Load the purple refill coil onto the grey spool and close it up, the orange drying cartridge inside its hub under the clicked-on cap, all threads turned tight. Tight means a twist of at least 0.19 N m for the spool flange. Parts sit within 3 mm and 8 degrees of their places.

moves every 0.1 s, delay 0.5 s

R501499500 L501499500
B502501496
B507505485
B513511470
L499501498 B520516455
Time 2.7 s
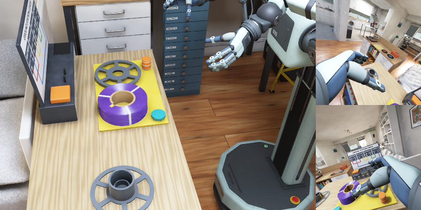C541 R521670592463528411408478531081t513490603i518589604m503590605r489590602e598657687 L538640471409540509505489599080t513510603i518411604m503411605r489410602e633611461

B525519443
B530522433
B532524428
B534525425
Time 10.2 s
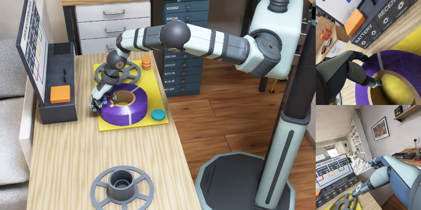C541 R516669628425528440434479572081t513490603i518589604m503590605r489590602e630657674 L455728515524597509590474536060t513497605i520424605m505424605r491466556e516639489

Lt501485498i500508500m500509499r501500500
Lt502466492i499517498m500517496r500500497
Lt503458486i499522497m500521494
Lt503460486
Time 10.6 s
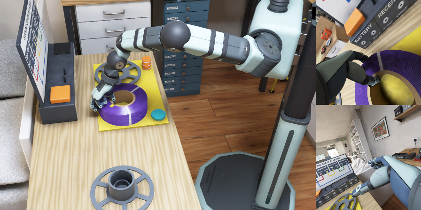C541 R516669628425528440434478572081t513490603i518589604m503590605r489590602e630657674 L455728515524597509590474536049t513490605i520428606m505428605r491466554e516639490

Lt504458484i498524495m499524493r500500498
L501499499501500500500r500500498
Lr500500498
hold
L501496499r500500498
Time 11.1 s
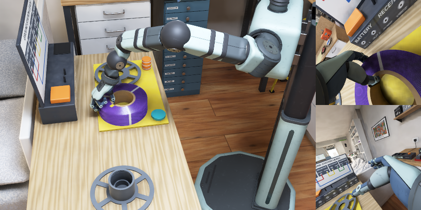C541 R516669628425528440434478572081t513490603i518589604m503590605r489590602e630657674 L455728515524597509590475536046t513488605i520429606m505430605r492466553e516639489

L501491499
L501480499
L500465498500502500500r500499498
L501457495501506499500
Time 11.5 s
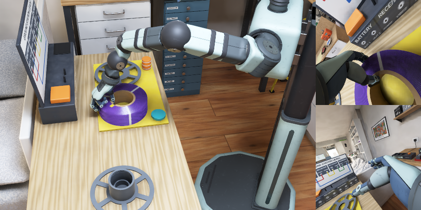C541 R516669628425528440434479572081t513490603i518589604m503590605r489590602e630657674 L455728515523597509590475536046t513488605i520429605m504430605r492466551e516639489

L501456489501512498500e510484486
L500466484500517498500
L499479483500519498500t501458483r500499499
L501489483500520497500
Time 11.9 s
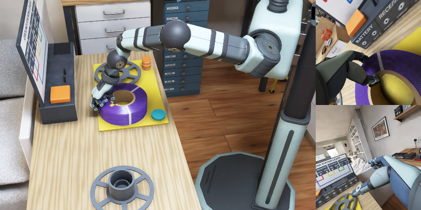C541 R515670628425528440434479572081t513490603i518589604m503590605r489590602e630657674 L455727515523597509590475536046t513488605i520429605m504430605r492466549e516637489

L502493484501520498500
L504495484501519497500
L505497483500519497500
L505496483500519497500
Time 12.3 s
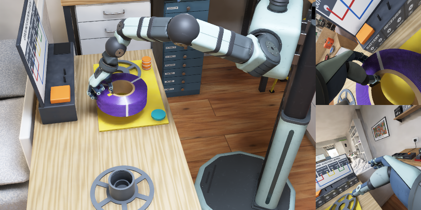C541 R516669628425528440434478572081t513490603i518589604m503590605r489590602e630658674 L454710511523597505595476522046t515488605i520429605m504430605r491465547e521630482

L506497483500519497500
L506496484500519497500
L508496483499519497500
L509495483499520498500
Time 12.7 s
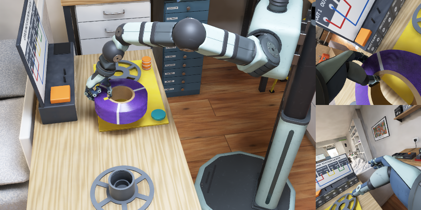C541 R515669628425528440434479572081t513490603i518589604m503590605r489590602e630657674 L455709504525597499597475494046t513488605i520429605m504430605r491464546e524629474

L510496483499520498500
L510497482498519498500
L510496481498519498500
L511496482498519498500t502458484m501524493
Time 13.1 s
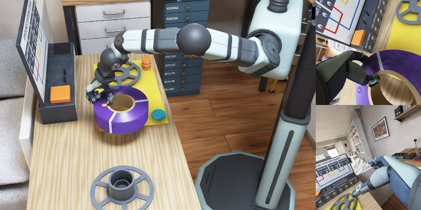C541 R516669628425528440434478572081t513490603i518589604m503590605r489590602e630657674 L457709497525597493591474467046t513488605i520429605m504430605r491464546e527630468

L512496481498519498500
L513496480498519498500
L513495480498519498500
L513495480498519498500
